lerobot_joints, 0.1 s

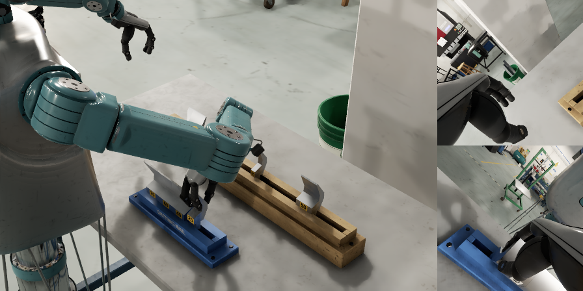R joints 64 24 -88 76 97 -100 -133, 356 -158 100, -3 3 -100, -100 -9 3, 11, tips 15 32 124, 21 57 125, 4 58 125. L joints 62 70 -68 112 49 -64 54, 486 356 243, 0 0 -100, -99 -12 0, 50, tips 15 -14 124, 21 -79 125, 4 -79 125. Torso joints 457. Base. Camera -308 -1203 1111, 47 68 -57, 82 -57 -1
{"right_j1.pos": 64.4, "right_j2.pos": 24.4, "right_j3.pos": -88.0, "right_j4.pos": 76.2, "right_j5.pos": 96.8, "right_j6.pos": -100.0, "right_j7.pos": -132.8, "right_grip.pos": 11, "right_thumb_x.pos": 15.2, "right_thumb_y.pos": 31.9, "right_thumb_z.pos": 123.9, "right_index_x.pos": 21.4, "right_index_y.pos": 57.4, "right_index_z.pos": 125.2, "right_middle_x.pos": 3.6, "right_middle_y.pos": 58.4, "right_middle_z.pos": 124.8, "left_j1.pos": 62.3, "left_j2.pos": 70.2, "left_j3.pos": -67.9, "left_j4.pos": 111.9, "left_j5.pos": 49.3, "left_j6.pos": -63.8, "left_j7.pos": 54.0, "left_grip.pos": 52, "left_thumb_x.pos": 15.2, "left_thumb_y.pos": -14.2, "left_thumb_z.pos": 124.0, "left_index_x.pos": 21.5, "left_index_y.pos": -78.9, "left_index_z.pos": 125.1, "left_middle_x.pos": 3.6, "left_middle_y.pos": -79.3, "left_middle_z.pos": 124.9, "t1.pos": 457.3, "forward.pos": 0.0, "left.pos": 0.0, "turn_left.pos": 0.0}

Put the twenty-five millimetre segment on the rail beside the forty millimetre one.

{"right_j1.pos": 64.0, "right_j2.pos": 24.0, "right_j3.pos": -88.2, "right_j4.pos": 75.5, "right_j5.pos": 96.5, "right_j6.pos": -99.7, "right_j7.pos": -133.2, "right_grip.pos": 0, "right_thumb_x.pos": 17.2, "right_thumb_y.pos": 49.6, "right_thumb_z.pos": 118.0, "right_index_x.pos": 20.3, "right_index_y.pos": 44.6, "right_index_z.pos": 119.9, "right_middle_x.pos": 4.0, "right_middle_y.pos": 53.0, "right_middle_z.pos": 122.4, "left_j1.pos": 62.2, "left_j2.pos": 70.3, "left_j3.pos": -67.9, "left_j4.pos": 111.9, "left_j5.pos": 49.3, "left_j6.pos": -63.8, "left_j7.pos": 54.0, "left_grip.pos": 52, "left_thumb_x.pos": 15.3, "left_thumb_y.pos": -14.4, "left_thumb_z.pos": 123.9, "left_index_x.pos": 21.5, "left_index_y.pos": -79.0, "left_index_z.pos": 125.1, "left_middle_x.pos": 3.6, "left_middle_y.pos": -79.4, "left_middle_z.pos": 124.9, "t1.pos": 457.3, "forward.pos": -0.1, "left.pos": 0.0, "turn_left.pos": 0.0}
